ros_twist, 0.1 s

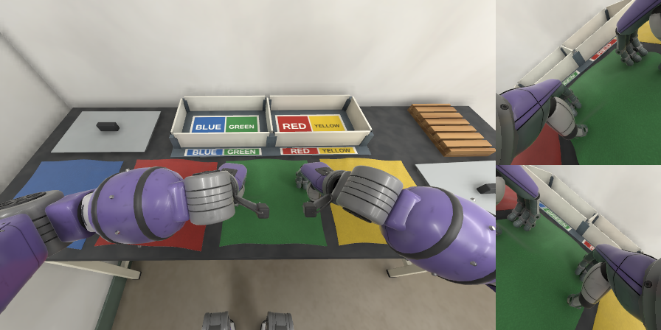R 403 -149 15, 1 0 -100, 99 15 1, 39, tips 15 16 124, 21 73 125, 4 66 126, -12 63 122. L 400 26 15, 0 0 -100, -99 14 0, 32, tips 15 -25 124, 21 -77 126, 4 -65 126, -12 -63 122. Base. Head 0 54. Camera 170 0 468, 58 0 -81, 0 -100 0

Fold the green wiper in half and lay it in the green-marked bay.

right_twist: {linear: {x: 0.000, y: 0.000, z: 0.000}, angular: {x: 0.00, y: 0.00, z: 0.00}}
right_gripper: {position: 0.019}
right_thumb: {thumb_x: 0.006, thumb_y: 0.087, thumb_z: -0.020}
right_index: {index_x: 0.000, index_y: -0.051, index_z: -0.009}
right_middle: {middle_x: 0.000, middle_y: -0.019, middle_z: -0.013}
right_ring: {ring_x: 0.000, ring_y: 0.000, ring_z: 0.000}
left_twist: {linear: {x: 0.000, y: 0.000, z: 0.000}, angular: {x: 0.00, y: 0.00, z: 0.00}}
left_gripper: {position: 0.025}
left_thumb: {thumb_x: 0.000, thumb_y: -0.012, thumb_z: 0.001}
left_index: {index_x: 0.000, index_y: 0.000, index_z: 0.000}
left_middle: {middle_x: 0.000, middle_y: -0.016, middle_z: -0.003}
left_ring: {ring_x: 0.000, ring_y: 0.016, ring_z: 0.000}
cmd_vel: {linear: {x: 0.000, y: 0.000}, angular: {z: 0.00}}
head: {pan: 0.00, tilt: 0.00}
